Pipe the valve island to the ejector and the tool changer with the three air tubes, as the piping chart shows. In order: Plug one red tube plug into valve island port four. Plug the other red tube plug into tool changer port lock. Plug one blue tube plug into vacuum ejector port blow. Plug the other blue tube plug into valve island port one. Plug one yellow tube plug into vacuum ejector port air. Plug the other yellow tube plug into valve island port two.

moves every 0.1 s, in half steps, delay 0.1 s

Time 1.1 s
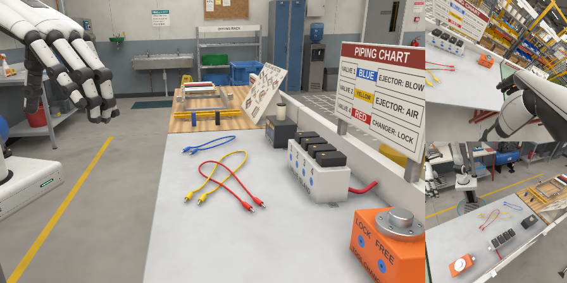C520 R438529381500600500595500470136t521485675i530648677m506649678r482650673l460647646e325462452

hold
Ri499500500m500498500
Ri497500500m500473498r500485502l500497502
Ri494500500m501437479r501441491l502469509
Ri493500499m502424446r502417458l509424494
Rm503447440r503431425l510415454
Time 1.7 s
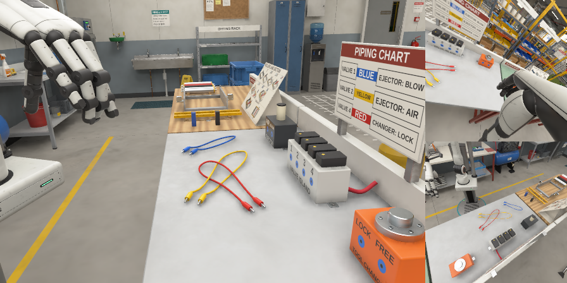C520 R438529381500600500595500470126t521485675i527648677m506615673r482624674l461637651e325462452

Rm502479458r502470436l506447436
Rm501495484l501486452
R500500500m500498491r501500492l500501482
Rm500500494r501500497l501500495
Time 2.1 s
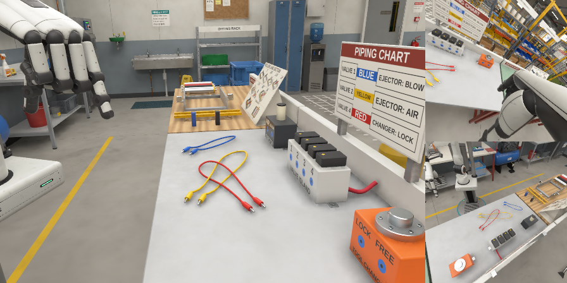C520 R438528381500600500595500470097t521484675i522643678m509562612r485557597l469553593e325462452

Rl501500497 B502503503
B508511512
Rl501501498 B515522524
R503500504l501501498 B522532535
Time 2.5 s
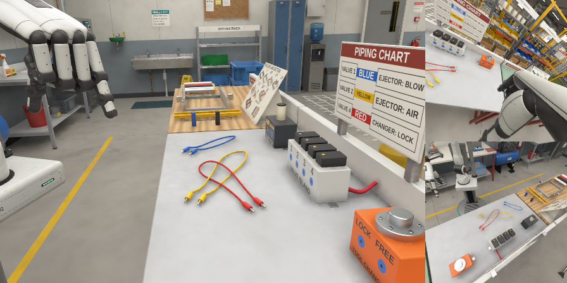C520 R440528383501600500596499472097t521484675i522643678m509562606r486557594l470554587e327462453

B527541544
Rl500501499 B531547551
B533551555
B534553557
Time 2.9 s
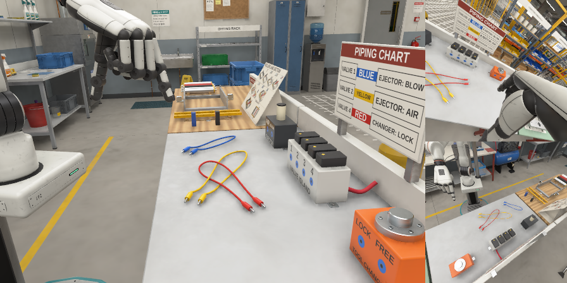C520 R463529412501600500599499484097t521484675i522643678m509562606r486557594l470555585e342462467

B533552557
B531549553
B527542546
B523535538
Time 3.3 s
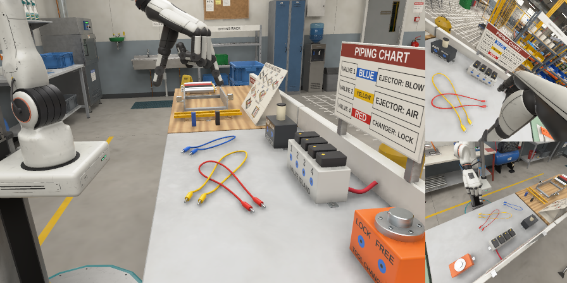C520 R488529454500600500600500501097t521484675i522643678m509562606r486557594l470555585e358462487

B517525529
B510515517
hold
hold
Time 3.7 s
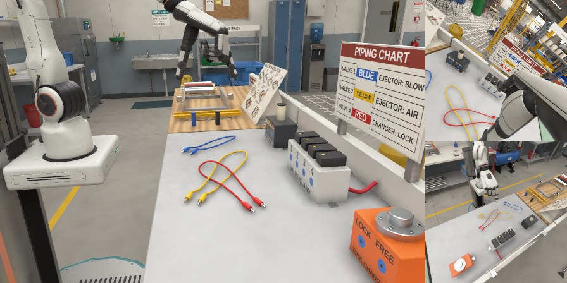C520 R497529478500600499600500510097t521484675i522643678m509562606r486557594l470555585e365462499

hold
hold
hold
R500506496500508500500t500504501i500497500
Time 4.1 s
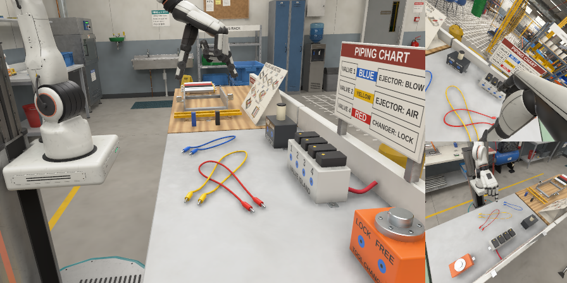C520 R497529478500600500600500510097t521484675i522643678m509562606r486557594l470555585e365462499

R503514490500516498500t500510501i500492500
R505522489500522498500t500514501i500492499
R506526485502528498500t500513500i500494498
R506530483502534498500t500512500i500492499
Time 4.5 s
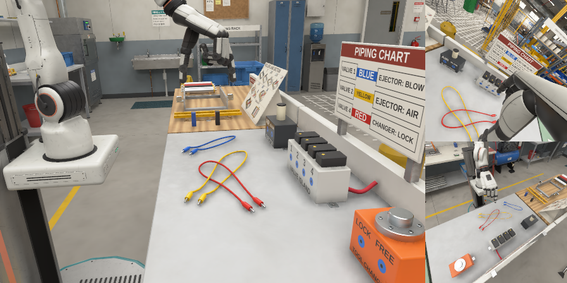C520 R498531476501600500600499499082t522495677i522634679m509562606r486557594l470555585e365463499

R508532481500536496500t500512500i500488500
R508534481498536496500t500513500i500486500
R508534481498536496500t500512500i500487499
R508534481498536496500t500510499i499487490
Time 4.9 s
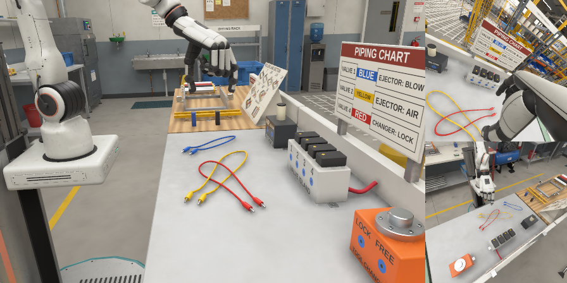C520 R500539472503600501596498473060t522511677i522621678m509562606r486557594l470555585e365463499

R508534481498536496500t500509494i500487483
R508536481498538496500t500510487i502489482
R508534481498538496500t500508485i502490489
R508536481498536498500t500503492i502490496
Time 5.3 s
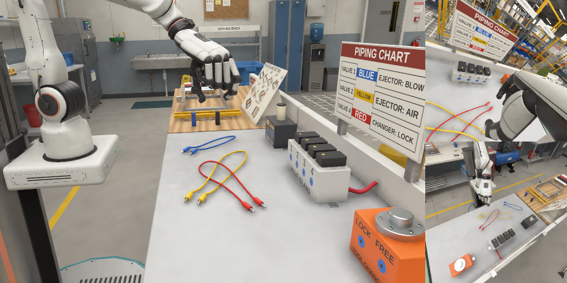C520 R502546468506600501585495448036t522525670i522602661m509562606r486557594l470555585e367462497

R508534481498536498500t501506490i501491499
R508534481498538498500t502510493
R508534481496538498500t502511495i501495500
R510534481496538498500t502508499i501495500
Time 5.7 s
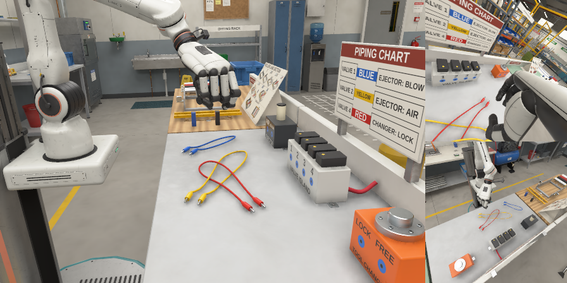C520 R504554464508600499567494426022t523534656i524592657m509562606r486557594l470555585e374462496

R510534481496536498500t501505500
R508536481496536498500t500502500
R508536481496536498500t500502500
R508534481498538498500t500503500
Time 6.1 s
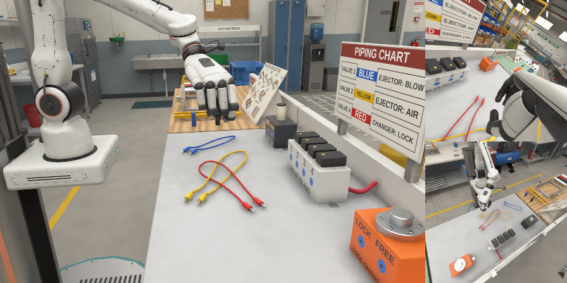C520 R506562460509599495544491411011t525542655i525587657m509562606r486557594l470555585e385462495

R508534481498536498500t500501499i500498499
R508534481496536498500t501506497i501494497m500500497r500501497l500500497
R508534481496538498500t500501499i500499499m500500499r499500500l500500499
R510534483496536498500t499501501i499502501m500500501
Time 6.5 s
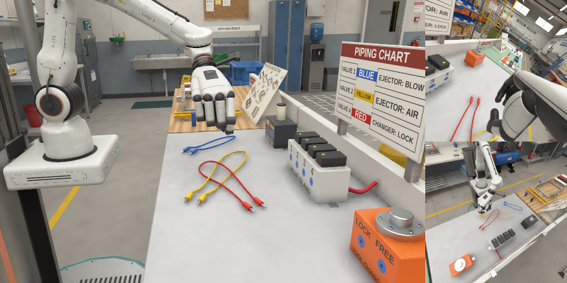C520 R508569456509599491517490402007t525545654i526585656m509562605r486557593l470556584e399464495

R510536481496536500500l500500501
R508536481496536500500t500500501
R508534481496536498500
R508534481496538498500
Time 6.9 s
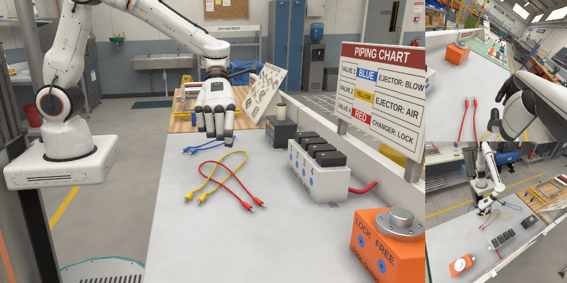C520 R511577451508599486490487401007t524546655i525587657m509562606r485557594l469555584e413469495

R510534481496536500500
R510534481496536500500
R510534481496536500500
R508534481498536500500
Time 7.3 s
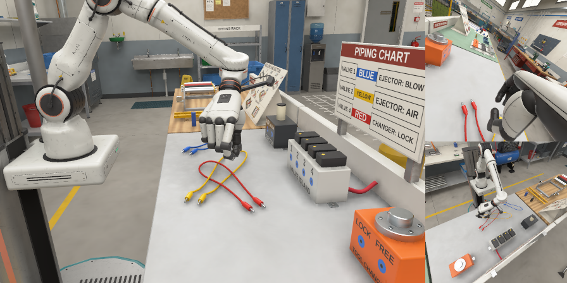C520 R513585447504598482463485409007t525546655i525587657m509562606r485557594l469555584e428477494

R508534481498536500500
R510534481496536500500
R510534481496536500500
R508532483496534500500
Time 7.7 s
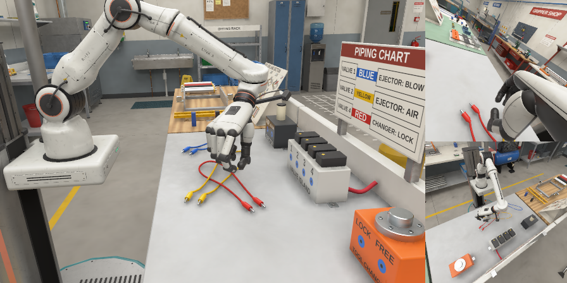C520 R515592443499598479439483423007t525546655i525587657m509562606r485557594l469555584e441488491

R506530485498528500500
R505526489498524500500
R505522491498520500500
R502520496498514500500
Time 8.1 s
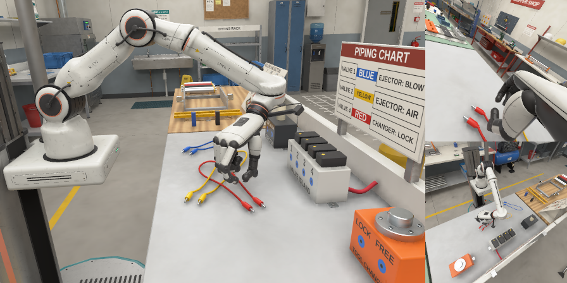C520 R517599440494597478423481439007t525546655i525587657m509562606r485557594l469555584e450499488

R498518498500510500500
R498510500
hold
hold
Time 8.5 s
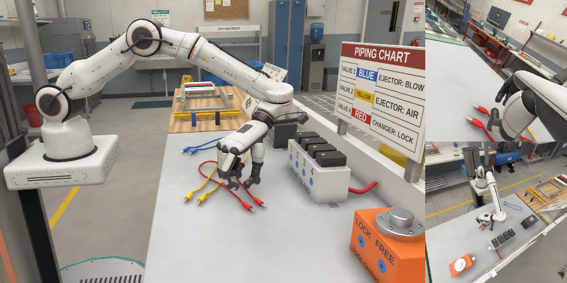C520 R517603439491597478418481446007t525546655i525587657m509562606r485557594l469555584e453504486

hold
R498498500
hold
R496496500
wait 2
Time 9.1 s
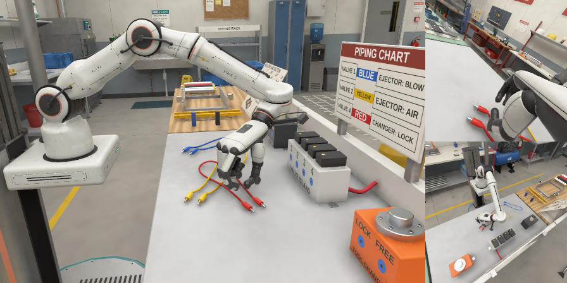C520 R517603439492597478418481446007t525546655i525587657m509562606r485557594l469555584e453504486

hold
R512506501500502500500
R528514503
R539520507500502500500
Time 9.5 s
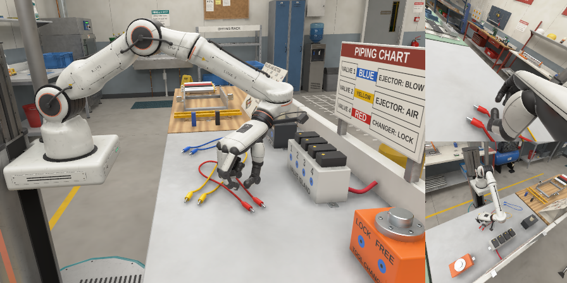C520 R518603439492597478418481446007t525546655i525587657m509562606r485557594l469555584e454505486

R539522507500504500500i501500500
R534526506
R524528503i499500500
R512524501498500498500i499500500
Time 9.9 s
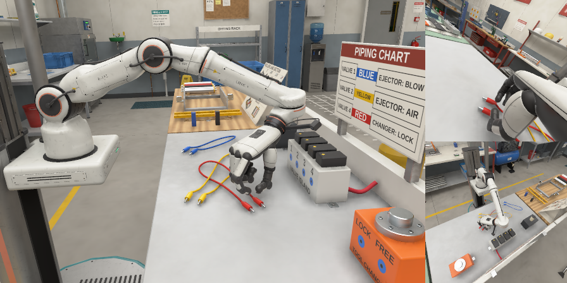C520 R526608441490597479417480448007t525546655i526587657m509562606r485557594l469555584e460518486

R504518500
R500508502
hold
R498498500
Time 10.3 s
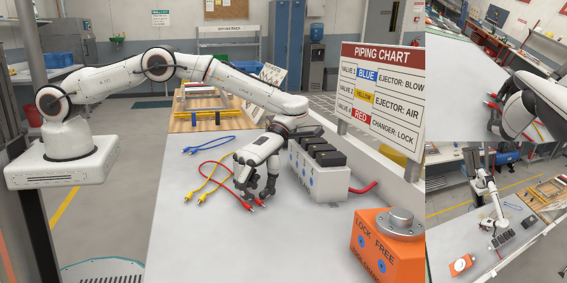C520 R528613441491597478417480449007t525546655i525587657m509562606r485557594l469555584e462523486

hold
hold
R498502500
R498504500
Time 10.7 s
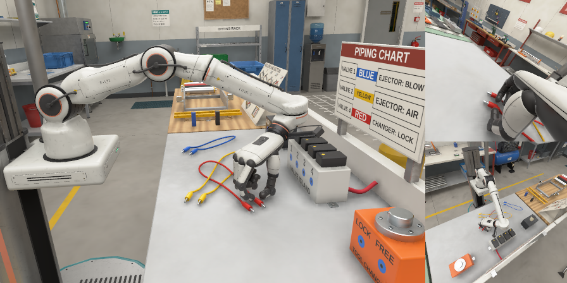C520 R528613441491597478417481448007t525546655i525587657m509562606r485557594l469555584e462522486

R498506500
R498506502
R498506502
R498506500
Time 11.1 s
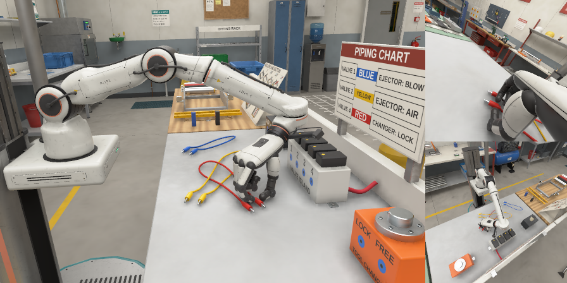C520 R528614441491597478417481448007t525546655i525587657m509562606r485557594l469555584e462523486

R496506500
R496498500
hold
Rt499499501
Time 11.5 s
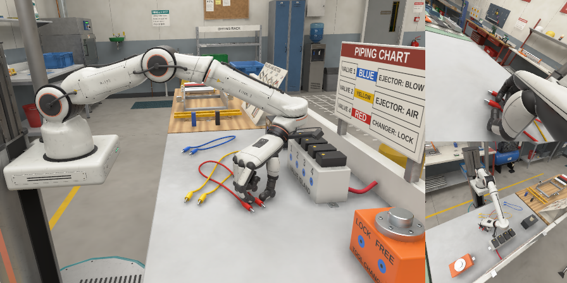C520 R528614441491597478417481448006t525547654i525587657m509562606r485557594l469555584e462523486

R498498500
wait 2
R496500500t500505500i501495500
hold
R494500497i500495500
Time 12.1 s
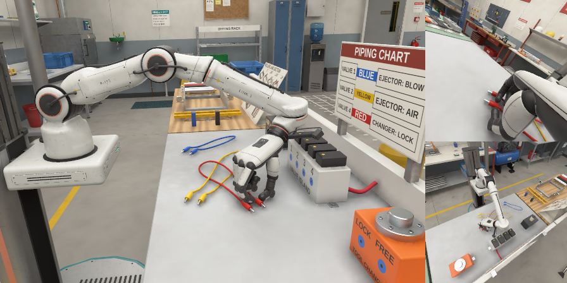C520 R528614441491597478417481448003t524549655i526585657m509562606r485557594l469555584e462523486

Rt500499500i500495500
Rt501507496i501491495m500500498r500501498l501500499
Rt503517491i504483489m500499495r500500496l501501496
Rt504526486i505477485r500500496
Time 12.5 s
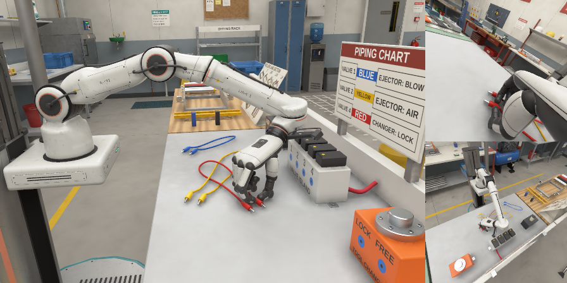C520 R528614441491597478417481448000t524551654i526580656m509562604r485557593l470556584e462523486

Rt503524487m500500495r500500496l501501496
R498494500t503525487i503477486m500500495r500501496l501501497
R498490500r500501496l501501497
R498484500m500500496r500501496l500501497
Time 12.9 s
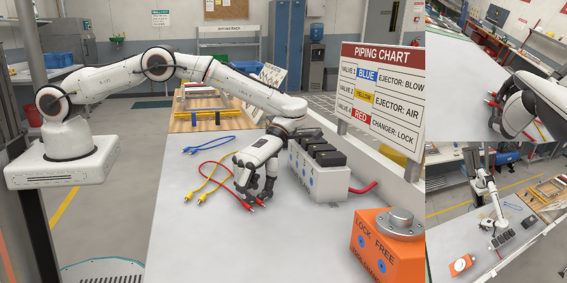C520 R528614441491597478417481448000t525553654i527580656m509561597r486557587l470557578e462523486

R498478502i504476485m500500496r500501496l500501497
R498472502
R498470500m500501496r500501496l500501497
R498472500
